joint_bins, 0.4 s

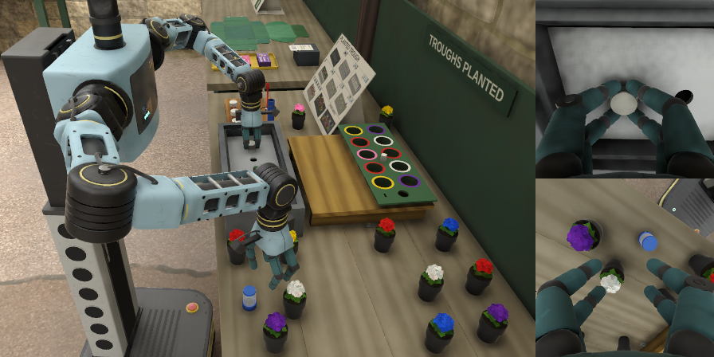R joints 111 72 -125 113 -89 74 91, 422 -326 152, 0 1 -100, -62 79 1, 48, tips 19 -33 131, 19 32 131, -19 32 131, -19 -32 131. L joints 43 77 -67 126 -113 78 -32, 353 294 80, 1 2 -100, 15 -99 -2, 5, tips 19 9 131, 19 -12 131, -19 -12 130, -19 11 130. Torso joints 745. Base. Camera 412 -983 862, 0 81 -59, 100 2 2

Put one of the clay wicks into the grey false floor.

128 128 128 128 128 128 128 111 128 128 128 128 128 128 128 128 128 128 128 128 128 128 128 128 128 128 128 63 128 145 130 128 111 131 128 111 131 128 145 130 128 128 128 128
